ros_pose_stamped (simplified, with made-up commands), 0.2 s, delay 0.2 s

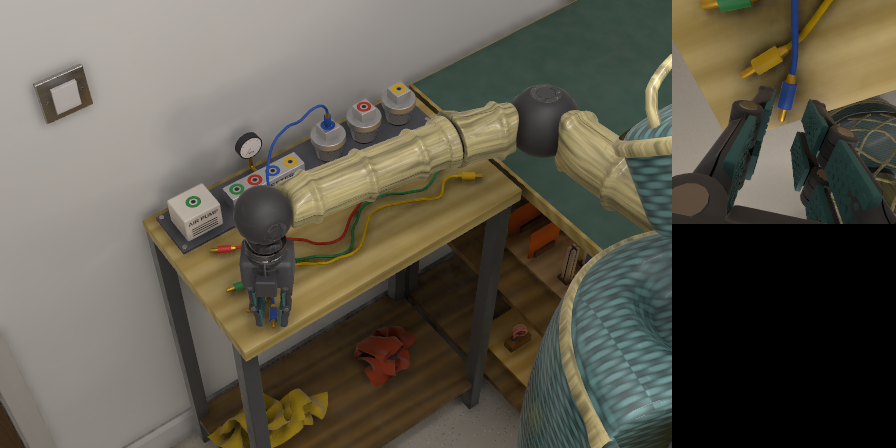R 511 390 48, 0 1 -100, -33 -94 -1, 26. Camera -449 558 1389, 62 -18 -76, -31 -95 -2
pose: {position: {x: 0.5109, y: 0.3900, z: 0.0478}, orientation: {x: -0.986, y: 0.168, z: 0.002, w: 0.006}}
gripper: {position: 0.0258}

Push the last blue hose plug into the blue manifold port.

pose: {position: {x: 0.5096, y: 0.3905, z: 0.0431}, orientation: {x: -0.985, y: 0.172, z: 0.002, w: 0.003}}
